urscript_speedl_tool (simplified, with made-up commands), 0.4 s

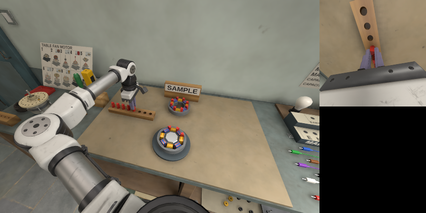R -144 479 525, 0 100 0, -25 0 -97, 12. Base. Head 14 43. Camera 552, 0 68 74, 100 0 0

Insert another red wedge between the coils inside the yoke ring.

speedl(in_tool([0.000, 0.000, -0.027, 0.00, 0.00, 0.00]), a=5)
rq_move(255)
set_base([0.000, 0.000, 0.000])
set_head([0.00, 0.00])
